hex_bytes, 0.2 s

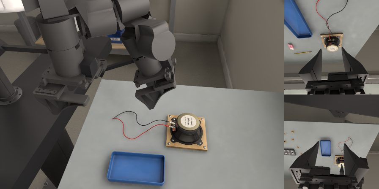R -187 340 324, -1 100 -3, 20 3 98, 75. L 16 417 395, 42 90 -8, 12 3 99, 59. Camera 1359, -1 71 70, 100 2 0

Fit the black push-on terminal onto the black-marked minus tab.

8008008008008008000008258077A77F080E80200D
